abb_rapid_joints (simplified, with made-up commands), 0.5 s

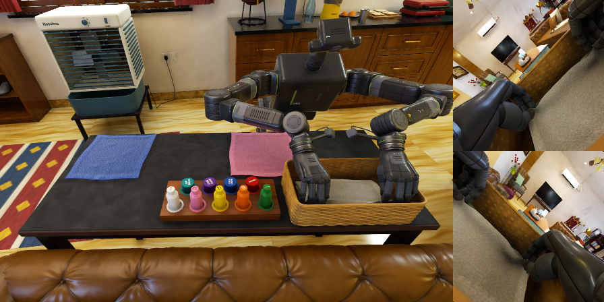R joints 125 38 -90 93 -130 57 -126, 759 -137 42, 37 0 -93, 91 21 36, 0, tips 15 45 122, 21 60 126, 4 60 126, -13 53 122, -28 55 109. L joints 127 27 -94 88 48 -60 62, 760 58 42, 37 0 -93, -91 21 -36, 0, tips 16 -45 121, 24 -58 125, 4 -56 123, -13 -53 122, -28 -55 110. Torso joints 36. Base. Camera 1173 -376 572, -77 -1 -64, 1 100 -2
T_ROB_R: MoveAbsJ [124.7,38.0,-89.9,92.6,-130.5,57.3,-125.9], v10, fine, tool0;
T_ROB_R: g_MoveTo 0.0;
T_ROB_R: Set_thumb [15.4,45.1,121.7];
T_ROB_R: Set_index [20.8,60.4,125.9];
T_ROB_R: Set_middle [4.1,59.6,125.5];
T_ROB_R: Set_ring [-12.7,53.1,122.1];
T_ROB_R: Set_little [-28.1,54.7,109.4];
T_ROB_L: MoveAbsJ [127.3,26.6,-93.6,88.4,47.9,-60.0,61.6], v10, fine, tool0;
T_ROB_L: g_MoveTo 0.0;
T_ROB_L: Set_thumb [16.3,-45.0,121.4];
T_ROB_L: Set_index [23.6,-58.1,125.2];
T_ROB_L: Set_middle [4.5,-56.4,123.5];
T_ROB_L: Set_ring [-12.8,-52.7,121.8];
T_ROB_L: Set_little [-27.7,-54.6,109.5];
Set_torso [35.7];
Set_base [0.0,0.0,0.0];

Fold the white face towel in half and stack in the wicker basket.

T_ROB_R: g_MoveTo 27.3;
T_ROB_R: Set_thumb [14.7,24.3,124.6];
T_ROB_R: Set_index [20.7,67.0,125.6];
T_ROB_R: Set_middle [3.7,66.8,125.6];
T_ROB_R: Set_ring [-12.4,66.7,121.7];
T_ROB_R: Set_little [-27.1,68.5,109.4];
T_ROB_L: g_MoveTo 26.7;
T_ROB_L: Set_thumb [14.6,-25.0,125.2];
T_ROB_L: Set_index [20.3,-67.8,125.9];
T_ROB_L: Set_middle [4.3,-66.7,124.9];
T_ROB_L: Set_ring [-12.6,-66.8,121.3];
T_ROB_L: Set_little [-27.7,-68.6,109.5];
Set_base [0.1,-0.1,0.0];
